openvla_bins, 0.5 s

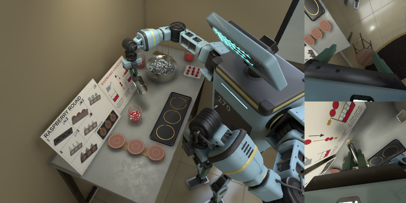R -112 -153 1419, 8 80 59, 89 -33 32, 15. L 146 203 796, -1 68 74, 43 67 -61, 110. Base. Camera 1970, 1 -68 -74

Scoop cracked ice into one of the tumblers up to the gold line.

139 95 153 127 78 75 0 128 128 128 128 128 128 255 128 128 128
